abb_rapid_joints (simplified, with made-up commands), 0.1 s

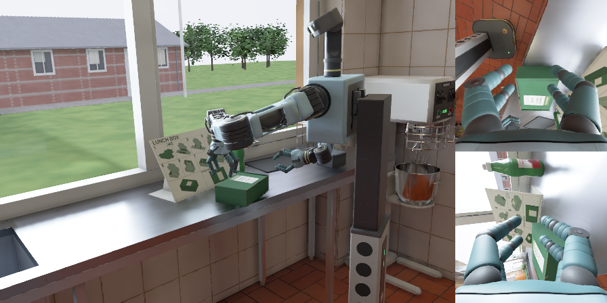R joints 38 60 -115 132 -57 -90 -66, 352 -191 1049, 97 0 -26, -26 0 -97, 29, tips 18 -23 131, 19 23 131, -19 22 131, -19 -23 131. L joints 62 61 -70 117 82 -83 -127, 420 200 1104, 0 -17 -99, 100 0 0, 58, tips 18 37 131, 19 -37 131, -19 -37 131, -19 37 131. Torso joints 896. Base. Camera -362 1515 1553, 49 -84 -24, -87 -49 -4
T_ROB_R: MoveAbsJ [37.8,59.6,-115.4,131.5,-57.5,-89.9,-65.9], v10, fine, tool0;
T_ROB_R: g_MoveTo 29.3;
T_ROB_R: Set_thumb [18.4,-22.5,131.2];
T_ROB_R: Set_index [18.6,23.0,130.7];
T_ROB_R: Set_middle [-18.6,22.1,130.9];
T_ROB_R: Set_ring [-18.6,-22.6,130.7];
T_ROB_L: MoveAbsJ [62.5,61.4,-70.4,116.6,82.2,-83.3,-127.4], v10, fine, tool0;
T_ROB_L: g_MoveTo 58.2;
T_ROB_L: Set_thumb [18.2,37.4,130.8];
T_ROB_L: Set_index [18.6,-37.0,130.9];
T_ROB_L: Set_middle [-18.6,-37.0,131.2];
T_ROB_L: Set_ring [-18.6,36.6,131.2];
Set_torso [896.4];
Set_base [0.0,0.0,0.0];

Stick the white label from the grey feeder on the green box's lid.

Stop;
